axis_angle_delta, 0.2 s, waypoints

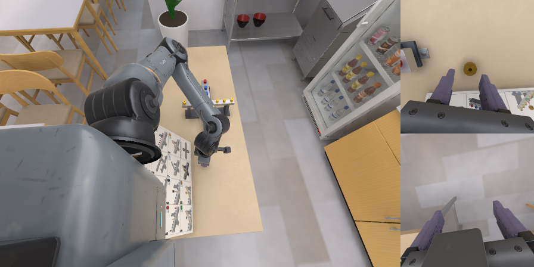R 520 -215 964, 21 0 -98, 0 -100 0, 94. L 209 286 922, 1 0 -100, -28 -96 0, 47. Base. Head 85 65. Camera 166 60 1692, 4 43 -90, 100 -9 0

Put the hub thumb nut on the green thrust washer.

right position: 0.0 0.1 0.0; rotation: 0.94 0.27 0.22 0.1
left position: -0.3 -0.6 -0.8; rotation: 0.09 0.76 0.64 0.8
base: 0.0 0.0 0.0
head: -0.1 0.0
